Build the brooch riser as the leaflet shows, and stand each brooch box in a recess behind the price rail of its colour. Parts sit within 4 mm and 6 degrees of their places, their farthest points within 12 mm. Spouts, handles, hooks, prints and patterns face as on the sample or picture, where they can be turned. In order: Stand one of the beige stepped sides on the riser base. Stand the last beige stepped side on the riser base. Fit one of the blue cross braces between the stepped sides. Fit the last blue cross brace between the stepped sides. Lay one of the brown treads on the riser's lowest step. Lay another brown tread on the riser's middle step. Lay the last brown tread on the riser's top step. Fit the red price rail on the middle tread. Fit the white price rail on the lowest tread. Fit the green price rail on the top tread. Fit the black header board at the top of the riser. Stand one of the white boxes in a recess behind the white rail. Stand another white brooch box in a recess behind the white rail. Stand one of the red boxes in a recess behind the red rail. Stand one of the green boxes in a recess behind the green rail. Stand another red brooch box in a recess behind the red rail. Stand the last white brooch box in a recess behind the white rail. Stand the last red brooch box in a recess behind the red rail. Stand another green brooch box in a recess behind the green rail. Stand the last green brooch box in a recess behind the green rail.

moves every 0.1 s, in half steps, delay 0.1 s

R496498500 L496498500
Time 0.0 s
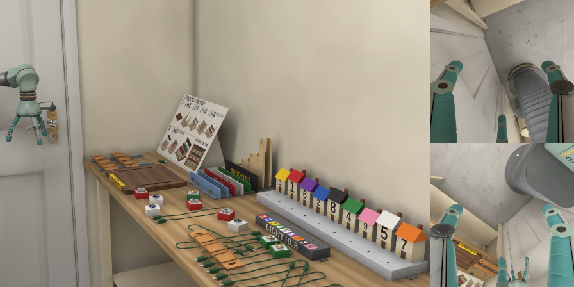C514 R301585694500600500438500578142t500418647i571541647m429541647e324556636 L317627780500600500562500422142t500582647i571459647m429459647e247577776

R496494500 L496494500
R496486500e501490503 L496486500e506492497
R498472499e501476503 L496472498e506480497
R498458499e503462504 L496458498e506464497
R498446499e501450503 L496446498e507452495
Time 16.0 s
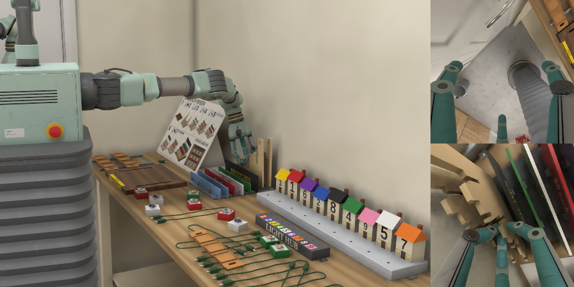C514 R526645768527595486420531551008t500489647i514508648m492503648e492565712 L307581782500600500596500527142t500582647i571459647m429459647e283532716

Rt500525483i466480473m530484472
R497492496t500527481i464479469m532483469
R497484496i464478469
R500472496i465478469
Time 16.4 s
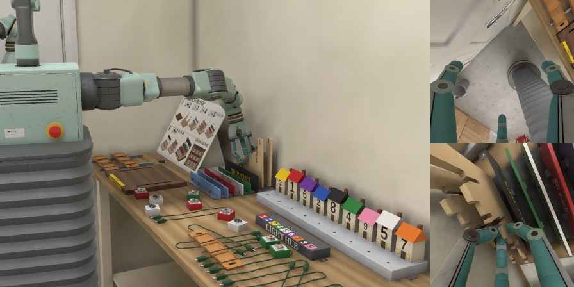C514 R526645768527595485420531551002t500493645i512508647m495501645e492565712 L307581782500600500596500527142t500582647i571459647m429459647e283532716

R499454497
R499436497
R497418496
R489410494500496500500
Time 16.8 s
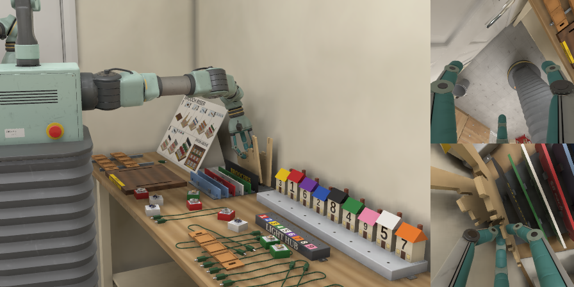C514 R526638768527595486420531551002t500493645i510509646m494500645e493563710 L307581782500600500596500527142t500582647i571459647m429459647e283532716

R477412492498490499500
R458430489497480501500
R438454486497470501500
R422478482496462503500
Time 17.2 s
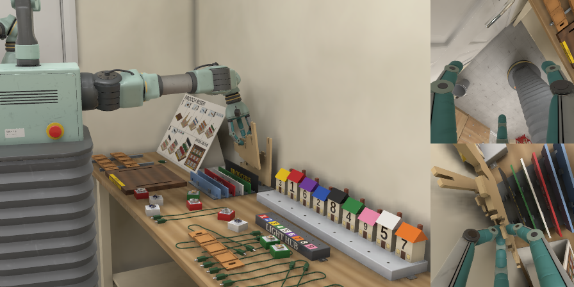C514 R522625768528595487416531545002t500493645i510509646m494500645e495560706 L307581782500600500596500527142t500582647i571459647m429459647e282532716

R409494480496458503500
R403504483495454502500
R397508485495454502500
R394508496495452502500
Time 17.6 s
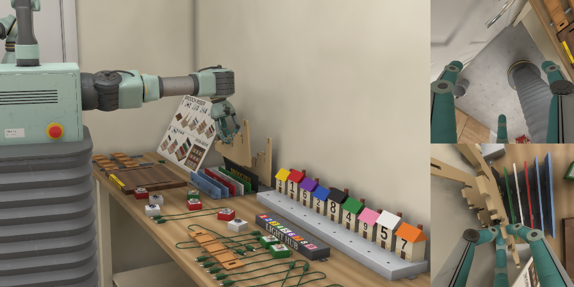C514 R508624765530595492408531523002t500493645i510509646m494500645e498561700 L307581782500600500596500527142t500582647i571459647m429459647e283532716

R386508506494452503500
R381508521494452503500e475480548
R374508534495452502500e465472567
R372506542495452502500e458470577
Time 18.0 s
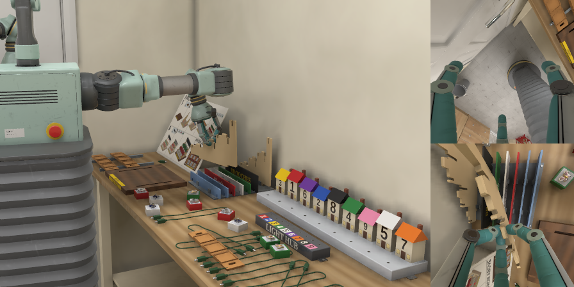C514 R489626768530595497405530496002t500493645i510509646m494500645e497561702 L307581782500600500596500527142t500582647i571459647m429459647e283532716

R370506547496452500500e446470587
R370508547495452502500
R368508546496452500500
R370506545496452500500
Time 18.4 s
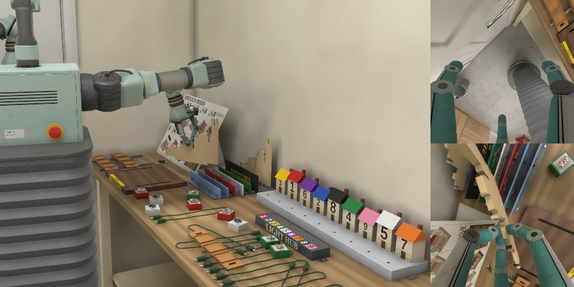C514 R468628776530595503409529469002t500493645i510509646m494500645e490556715 L307582782500600500596500527142t500582647i571459647m429459647e283532716

R368506546496452500500
R370508547496452500500
R370508547496454500500
R370508547496452498500
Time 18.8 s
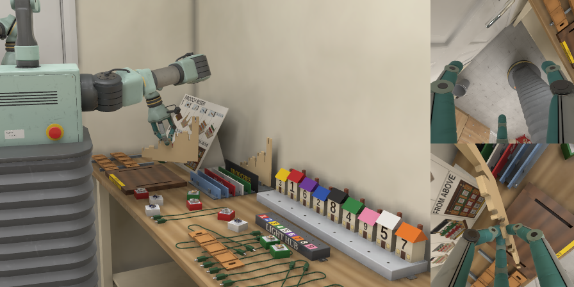C514 R446630784529595508422528445002t500493645i510509646m494500645e478553728 L307581782500600500596500527142t500582647i571459647m429459647e283532716

R370508547496452498500
R373508544496454498500
R381510542496456498500
R398512535499464497500
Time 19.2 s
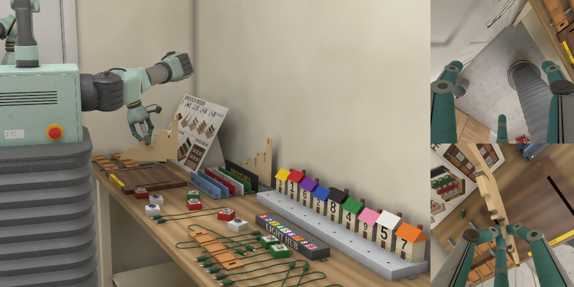C514 R425632793527595513440527425002t500493645i510509646m494500645e463553740 L307581782500600500596500527142t500582647i571459647m429459647e283532716

R424516526499472497500
R451516515501482498500
R475518505500490500500
R490514502
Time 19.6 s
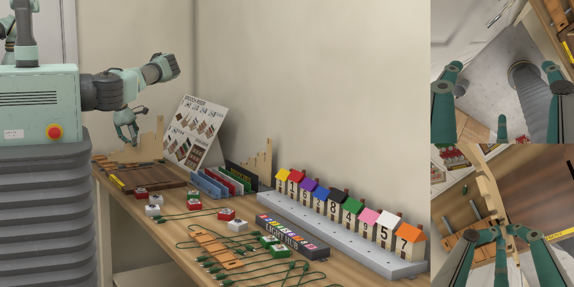C514 R413636797526595516453527416002t500493645i510509646m494500645e451555747 L306581782500600500596500527142t500582647i571459647m429459647e283532716

R496510498
R499506497
hold
hold
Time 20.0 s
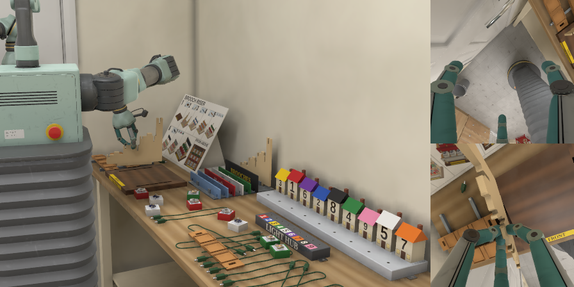C514 R412638798525595516453527416002t500493645i510509646m494500645e450556747 L307581782500600500596500527142t500582647i571459647m429459647e283532716

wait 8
R499496497
hold
hold
R499496497499498497500
R499498497497494496500
R499502497496488495500
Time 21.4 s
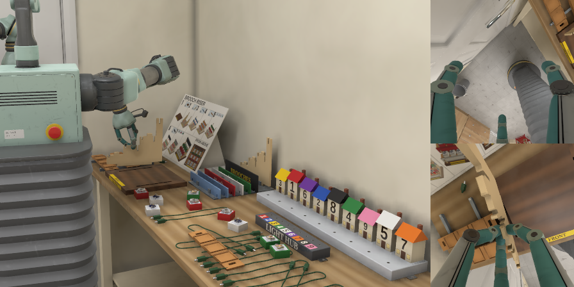C514 R412638798526595516453527416002t500493645i510509646m494500645e450557747 L307581782500600500596500527142t500582647i571459647m429459647e283532716

R500504496496482495500
R502508496495482493500
R500508496497484494500
R500508496498488495500
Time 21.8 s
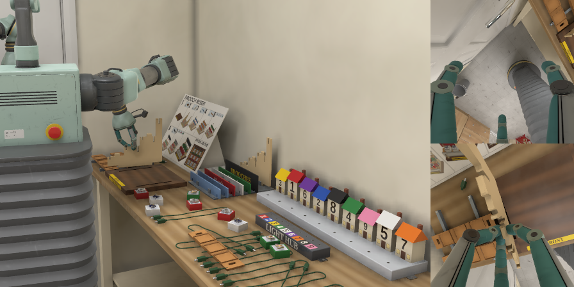C514 R412639798527595516461526412002t500493645i510509646m494500645e449557748 L307581782500600500596500527142t500582647i571459647m429459647e283532716

R499504497
R499502497
hold
hold
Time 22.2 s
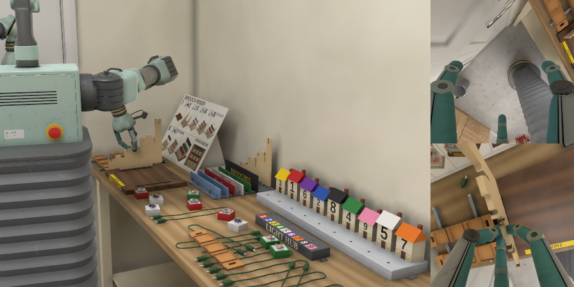C514 R413641798528595517467526409002t500493645i510509646m494500645e448557748 L307581782500600500596500527142t500582647i571459647m429459647e283532716

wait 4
R498496495
R498498495498500499500
R498500495
R498502495
R497504496500500500500
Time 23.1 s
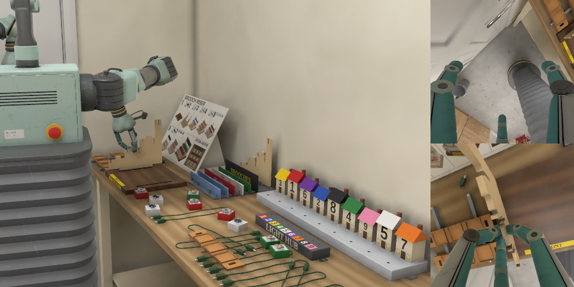C514 R413641797528595516467525409002t500493645i510509646m494500645e448557748 L307581782500600500596500527142t500582647i571459647m429459647e283532716

R497506496
R499510497
R499512497
R499514497
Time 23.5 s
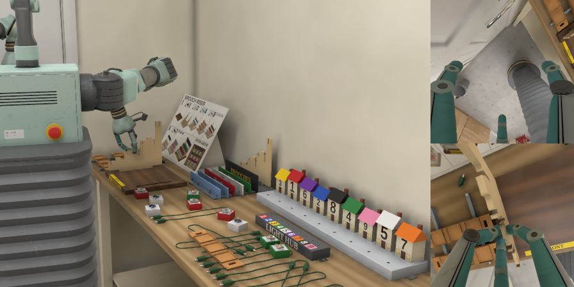C514 R413643797528595516466525409002t500493645i510509646m494500645e448558748 L307581782500600500596500527142t500582647i571459647m429459647e283532716

R500516496
R500516496i468477470
R502514496
hold
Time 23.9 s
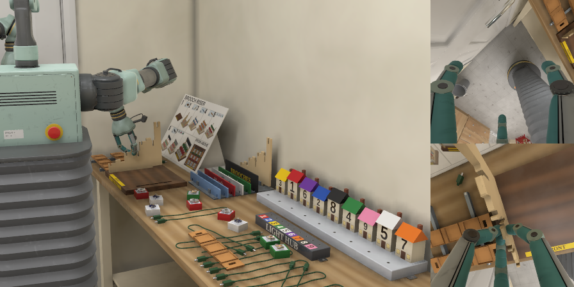C514 R412645797528595516466525409002t500493645i510509646m494500645e448560749 L306581782500600500596500527142t500582647i571459647m429459647e283532716

hold
hold
R500506496
hold
hold
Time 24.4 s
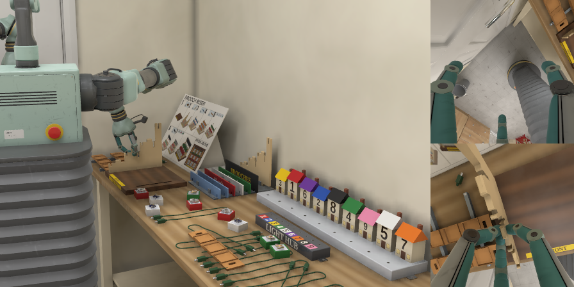C514 R413645797528595516466525409002t500493645i510509646m494500645e448560749 L307581782500600500596500527142t500582647i571459647m429459647e283532716

R499502497t500514492i482487488m518492488
R499498497t500501500i499500500m501500500
Rt500499500i501501500m499501500
Rt500498500i502501500m498501500
R500496496t500497499i502501499m498502499
R500490496t500493500i506502500m492506500
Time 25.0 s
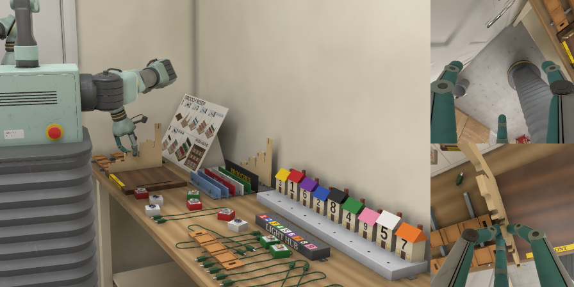C514 R413645798528595516466525409007t500490646i512511647m492501646e447560749 L307581782500600500596500527142t500582647i571459647m429459647e283532716

R500478496t500493500i506501499m491508500
R497466496t500494501i504499500m491509501
R497446496i500498500m497505501e496466500
R497428496m500502501
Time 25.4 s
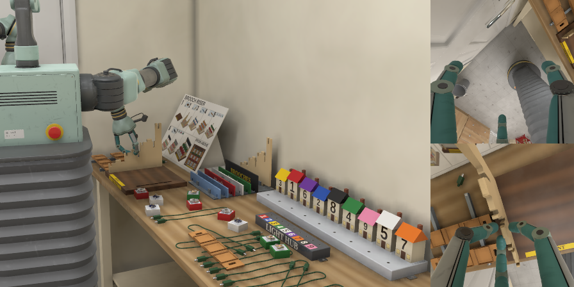C514 R413643797528595516467525409022t500483646i517511646m483508646e448559748 L307581782500600500596500527142t500582647i571459647m429459647e283532716

R499408497
R502396496500502500500
R512394495499506502500
R527402492501512503500
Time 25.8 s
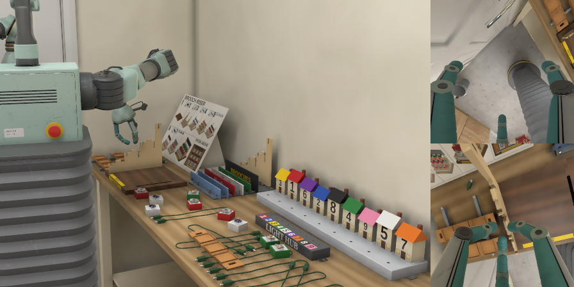C514 R413630797528595516466525409022t500482647i516510647m483510647e449550747 L307581782500600500596500527142t500582647i571459647m429459647e283531716

R552428487503522504500
R573456482504530502500
R593484476505538503500
R606500474505542503500
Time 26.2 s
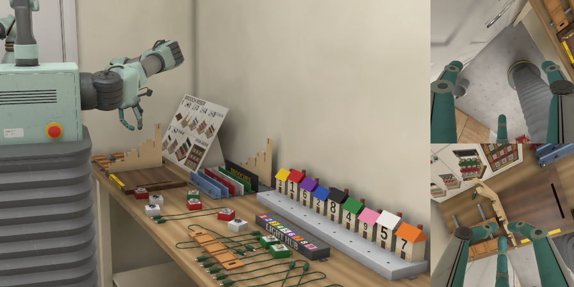C514 R420617796528595514457525413022t500482647i516510647m483510646e456543743 L306581782500600500596500527142t500582647i571459647m429459647e283531716

R611508472507546504500
R613510473507546504500
R613510473507548504500
R614510471507548504500
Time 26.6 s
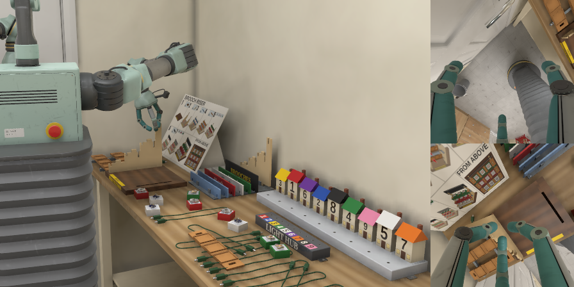C514 R438618792529595510436527428022t500482647i516510647m483510646e468545735 L307581782500600500596500527142t500582647i571459647m429459647e283531716

R614510471506548501500
R611510472506546501500
R611510472507546499500
R613510473509546500500
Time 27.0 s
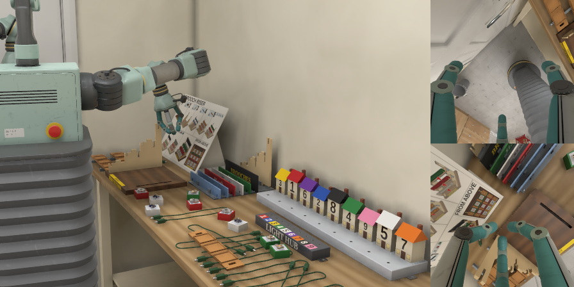C514 R457620788529595506419528449022t500482647i516510647m483510646e479549727 L307581782500600500596500527142t500582647i571459647m429459647e283531716

R614510471509546500500
R614510471509546500500
R613510473508546497500
R613510473508548497500
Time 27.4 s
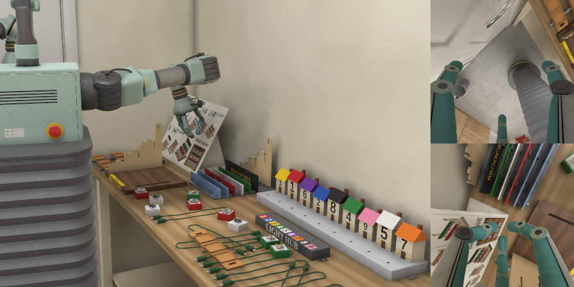C514 R476623784530595503408529474022t500482647i516510647m483510646e487553718 L307581782500600500596500527142t500582647i571459647m429459647e283531716

R613510473506548497500e517512475
R611510472506548497500e515510476
R611508472506546497500e511510483
R613508473507546495500e508514489
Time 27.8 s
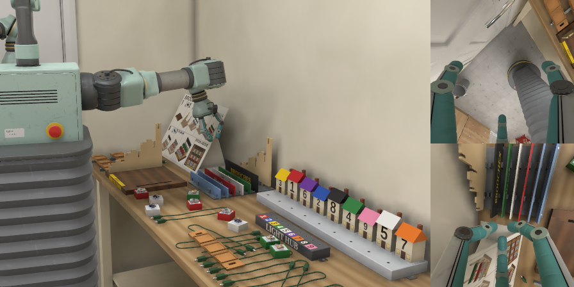C514 R495625780531595498405531501022t500482647i516510647m483510646e491556712 L307581782500600500596500527142t500582647i571459647m429459647e283532716

R614508471507546495500e504508493
R614510471507546495500e500510504
R609510473507546495500
R603510475505544494500
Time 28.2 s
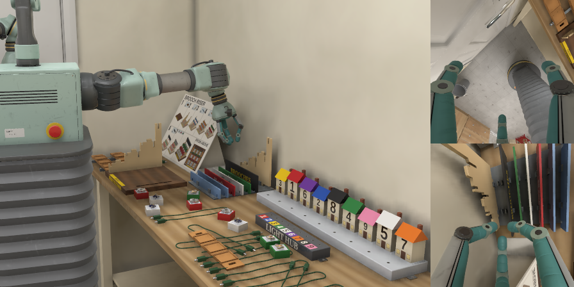C514 R514627776532595493409532527022t500482647i516510647m483510646e493558710 L307581782500600500596500527142t500582647i571459647m429459647e283531716

R588512478505536494500
R568514481505528496500
R541516485502518496500
R521516491502510496500
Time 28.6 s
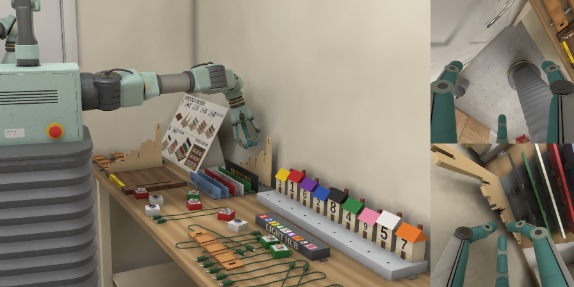C514 R530630772532594489418533547022t500482647i516510647m483510646e492560712 L307581782500600500596500527142t500582647i571459647m429459647e283532716

R507512495
R500506496
R497502496
hold
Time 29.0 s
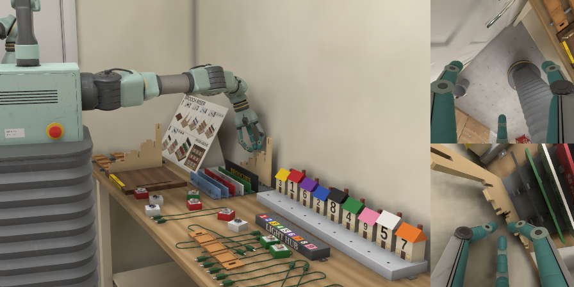C514 R533633772533594488421534551022t500482647i516510647m483510646e491561713 L307581782500600500596500527142t500582647i571459647m429459647e282532716

hold
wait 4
R497494494
hold
hold
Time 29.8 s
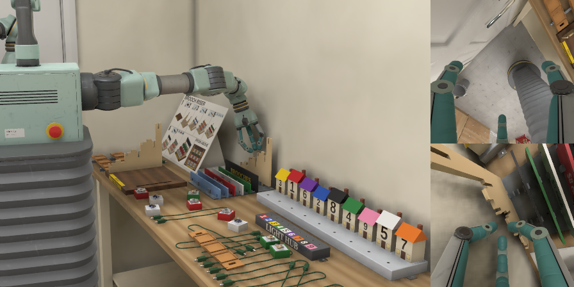C514 R533633772533594488421534551022t500482647i516510647m483510646e491561713 L307581782500600500596500527142t500582647i571459647m429459647e283532716

hold
hold
R497498496
R497502496
R497510496
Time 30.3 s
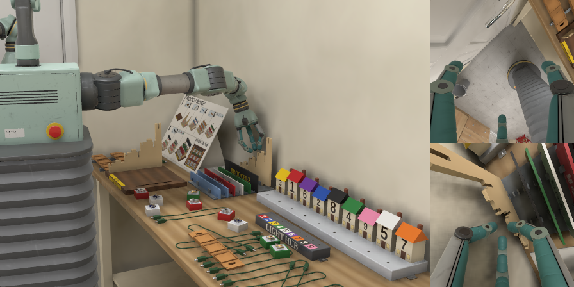C514 R533633772533594488421534551022t500482647i516510647m483510646e491561713 L307581782500600500596500527142t500582647i571459647m429459647e283532716

R496518495
R496524495
R496528495
R497528496
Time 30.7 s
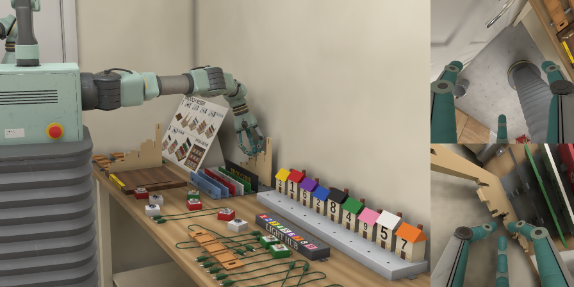C514 R533637772533594488421534551022t500482647i516510647m483510646e491563714 L307581782500600500596500527142t500582647i571459647m429459647e283532716

R497528496502502501500
R497524496
R497522496
R497514496
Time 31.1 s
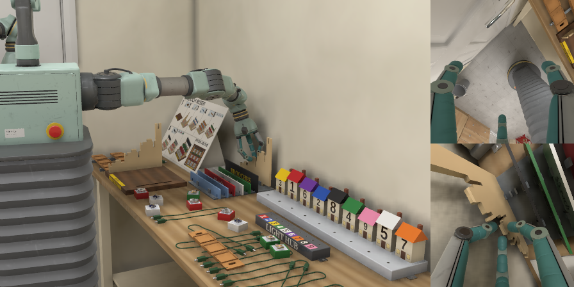C514 R533642772533594488421534552022t500482647i516510647m483510646e490565715 L307581782500600500596500527142t500582647i571459647m429459647e283532716

R497508496
R497502496
hold
hold
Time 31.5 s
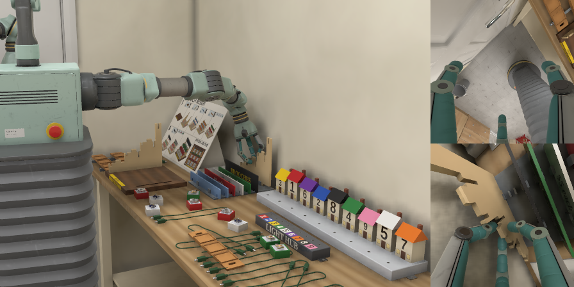C514 R533645772533594488421534552022t500482647i516510647m483510646e489566716 L307581782500600500596500527142t500582647i571459647m429459647e283532716

hold
Rt500504500i497498500m503498500
Rt500505500i496497500m504498500
Rt500505500i496497500m504498500
Rt500505500i496497500m504497500
Rt500505500i500499500m504497500
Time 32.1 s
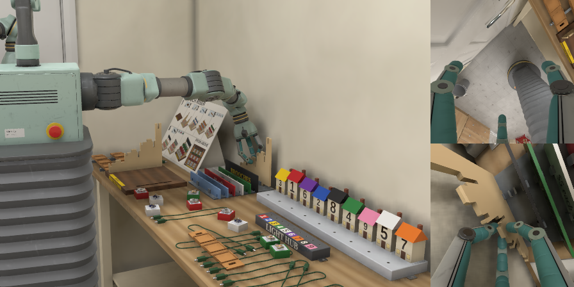C514 R533645772533594488421534552015t500486647i514508647m486508647e489566716 L307581782500600500596500527142t500582647i571459647m429459647e283532716

Rt500506500m505497500
R498496495t500504499i500500499m505498500
Rt500500499m505498500
Rm505497499
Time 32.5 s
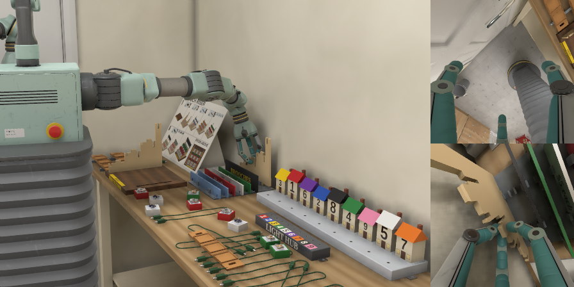C514 R533645772532594488421534552009t500490647i515508647m491505647e489566716 L307581782500600500596500527142t500582647i571459647m429459647e283532716

Rt500506497i492495496m507496496
Rt500518491i479488487m520489485
Rt500527483i468481475m530484473
R497494496t500527481i465480471m532483469
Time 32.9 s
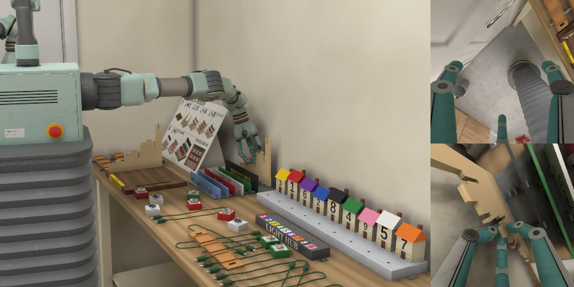C514 R533645772532594488421534552004t500492646i514508647m494502646e489566716 L307581782500600500596500527142t500582647i571459647m429459647e283532716

R497488496
R497478496
R497462496
R497446496
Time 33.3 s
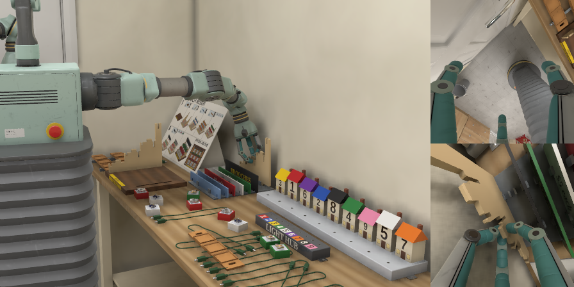C514 R533644772532594488421534552002t500494645i513508646m495503645e490566715 L307581782500600500596500527142t500582647i571459647m429459647e283532716

R496424495
R492410494500496500500i467479472
R480408492498492499500m531483471
R462418487497484501500
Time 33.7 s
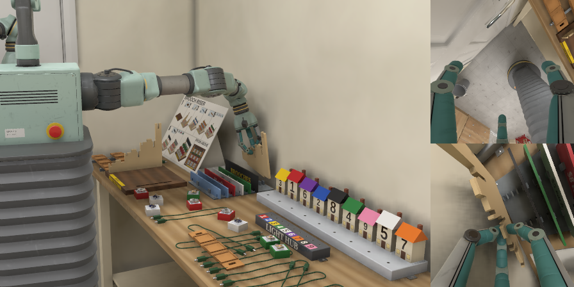C514 R533634772532594488421533552002t500494645i511509646m495502645e492562712 L307581782500600500596500527142t500582647i571459647m429459647e283532716

R438442481497474501500
R416466474496464503500
R400486471496458503500
R391498470495454504500
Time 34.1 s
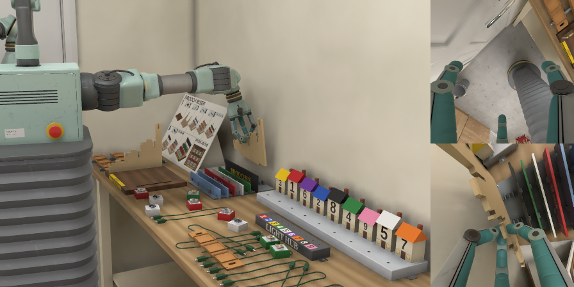C514 R525623770533594492415534541002t500494645i511509646m495502645e496560704 L307581782500600500596500527142t500582647i571459647m429459647e282532716

R388502469494452503500
R388504469494452503500
R388504469494452503500
R388504469494452503500
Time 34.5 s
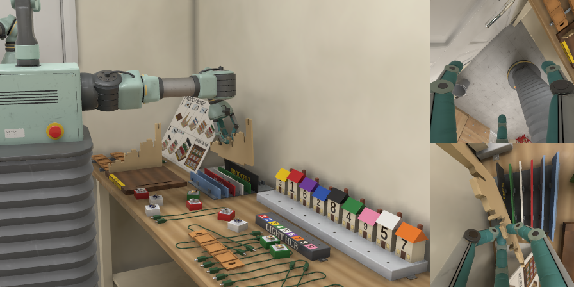C514 R507624765533594498407533515002t500494645i511509646m495502645e500563697 L307581782500600500596500527142t500582647i571459647m429459647e283532716

R388504469492452503500
R387504470492452503500
R384504476492452503500
R380504483493450501500
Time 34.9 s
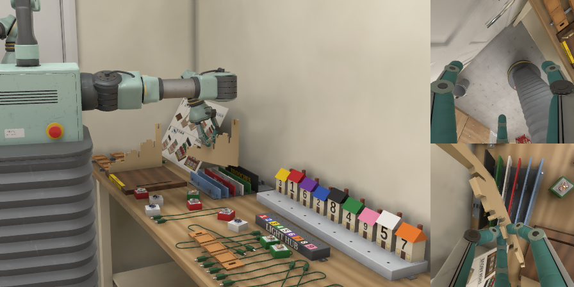C514 R488625761532595503406532488002t500494645i511509646m495502645e500563695 L307581782500600500596500527142t500582647i571459647m429459647e283532716

R375504493493450501500
R372504503493452501500e465468572
R367504512493452501500e454462589
R365504517494452499500e441460600
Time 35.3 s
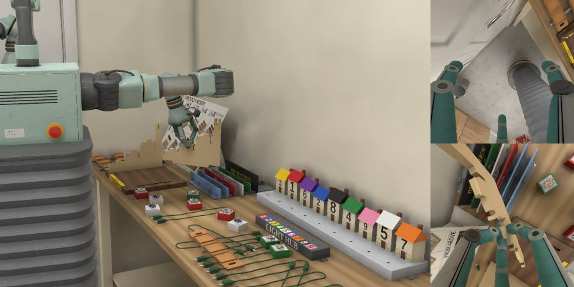C514 R468627760530595508413531461002t500494645i511509646m495502645e497561703 L307581782500600500596500527142t500582647i571459647m429459647e283532716

R363504521494452499500e433466603
R363506521494452499500e420470605
R363504521494452499500
R363504521495450497500
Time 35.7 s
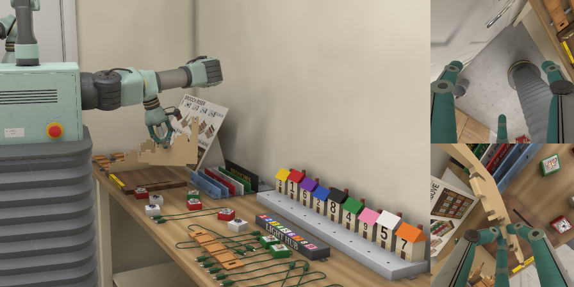C514 R446628764528595512428529437002t500494645i511509646m495502645e487555719 L307581782500600500596500527142t500582647i571459647m429459647e283531716

R363504521495450497500
R365504522495452497500
R374504520496456498500
R387504518496460498500
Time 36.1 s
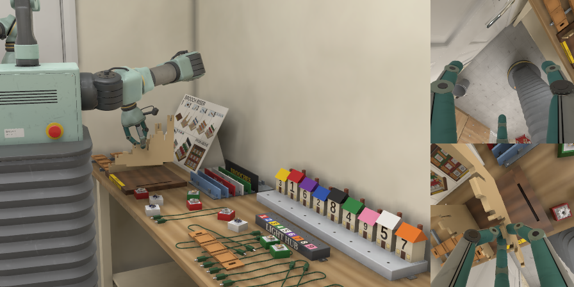C514 R423629768526595517449528419002t500494645i511509646m495502645e471552734 L307581782500600500596500527142t500582647i571459647m429459647e283531716

R415502512498470499500
R443500506498478499500
R470498502
hold
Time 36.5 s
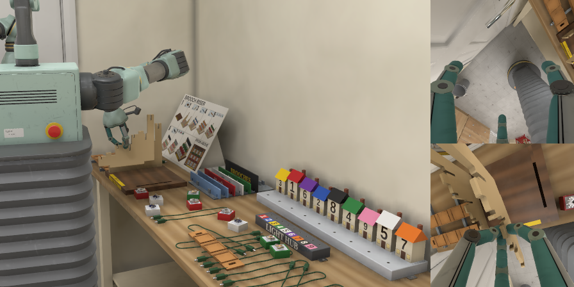C514 R407631771523595520466527410002t500494645i511509646m495502645e458551743 L306581782500600500596500527142t500582647i571459647m429459647e283531716

R495496497
hold
hold
hold
hold
